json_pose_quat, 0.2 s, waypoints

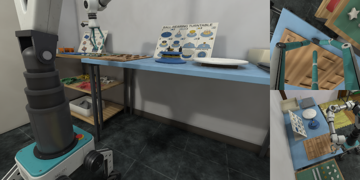R 513 209 853, 14 1 -99, 99 6 14, 32, tips 0 -23 200, 20 11 200, -19 11 200. Base. Camera -246 -604 879, 81 49 -33, 52 -85 2
{"arm": {"position": [0.513, 0.209, 0.853], "rotation": [0.047, 0.685, 0.725, 0.049], "gripper": 0.032, "thumb": [0.000, -0.023, 0.200], "index": [0.020, 0.011, 0.200], "middle": [-0.019, 0.011, 0.200]}, "base": [0.000, 0.000, 0.000]}

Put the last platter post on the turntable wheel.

{"arm": {"position": [0.520, 0.209, 0.807], "rotation": [0.040, 0.687, 0.724, 0.050], "gripper": 0.033, "index": [0.019, 0.012, 0.200]}, "base": [0.001, 0.000, 0.000]}
